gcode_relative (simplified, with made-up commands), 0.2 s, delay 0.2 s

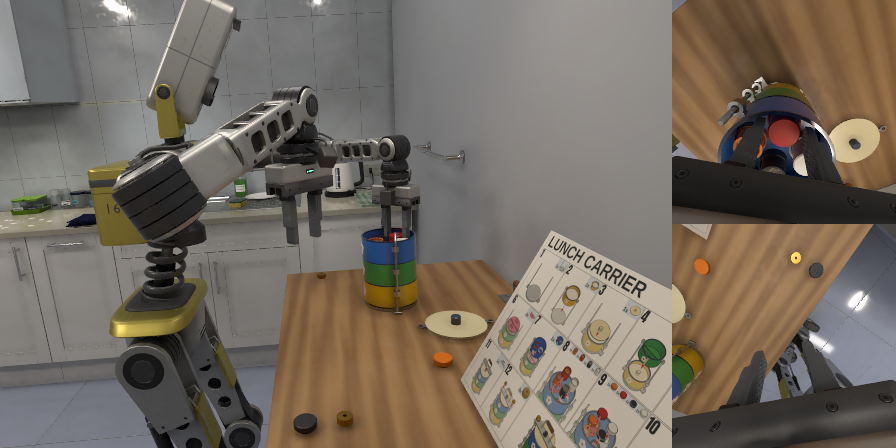R 310 -280 278, 0 0 -100, -71 -71 1, 43. L 531 76 170, 0 0 -100, 72 -69 0, 43. Base. Camera 330 -1062 481, 4 97 -24, 100 -6 -6

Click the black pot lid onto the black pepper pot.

T1 G91 G1 X29.3 Y-20.4 Z-23.3 A0.1 B0.1 C-0.2 S49.3
T2 G91 G1 X-7.0 Y6.9 Z34.5
